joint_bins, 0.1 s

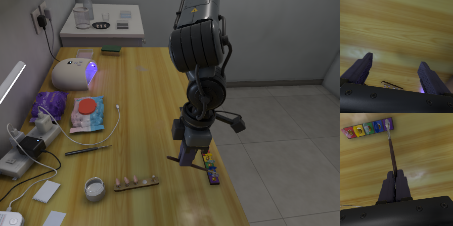R joints 71 33 -106 105 -67 -27 162, 388 -142 105, 8 -1 -100, 4 100 0, 7. L joints -1 3 -14 107 3 -98 12, 434 167 116, 12 0 -99, 0 100 0, 94. Torso joints 498. Base. Camera 512 207 540, -16 -76 -63, -99 16 7

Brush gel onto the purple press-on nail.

127 130 128 130 130 127 127 22 128 128 128 128 128 128 128 255 128 128 128 128
